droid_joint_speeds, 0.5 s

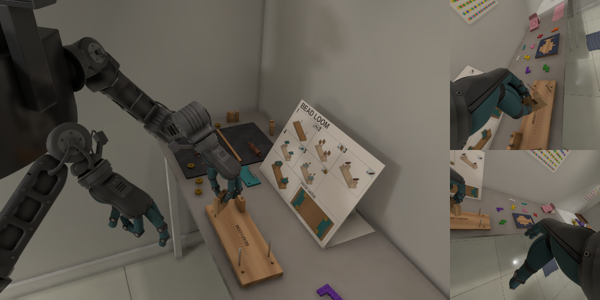R joints 45 42 -39 138 40 -110 60, 432 -155 297, 0 0 -100, 100 0 0, 96, tips 15 -12 123, 24 105 124, 6 106 125, -10 40 66. L joints 28 25 -32 120 20 -94 33, 516 121 193, 0 0 -100, -99 16 0, 12, tips 15 -32 124, 24 -58 125, 6 -60 125, -10 -43 55. Torso joints 410. Base. Camera 783 -612 866, -28 78 -56, 94 34 0

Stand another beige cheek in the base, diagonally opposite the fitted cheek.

[0.00, 0.00, 0.00, 0.00, 0.00, 0.00, 0.00, 0.00, 0.000, 0.000, 0.000, 0.000, 0.000, 0.000, 0.000, 0.000, 0.000, 0.000, 0.000, 0.000, 0.25, -0.48, -0.32, -0.59, -0.75, -0.31, 0.87, 1.00, 0.001, 0.000, 0.002, 0.000, 0.000, 0.000, 0.000, 0.000, 0.000, 0.000, 0.000, 0.000, -0.001, 0.000, 0.000, 0.000]
